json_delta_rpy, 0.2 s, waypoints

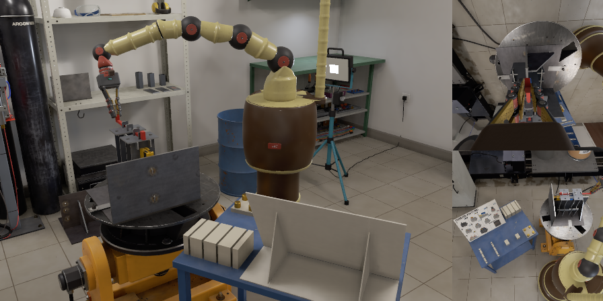R 387 -699 957, 26 28 -92, -72 69 1, 13. Base. Camera 2057 209 1439, -91 -22 -34, -23 97 -1

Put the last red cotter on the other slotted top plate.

{"arm": {"position": {"x": 3.0, "y": 2.9, "z": 0.0}, "rotation": {"roll": 0.1, "pitch": -0.1, "yaw": 0.0}, "grip": 0.00}, "base": {"forward": 0.0, "left": -0.1, "turn_left": 0.0}}
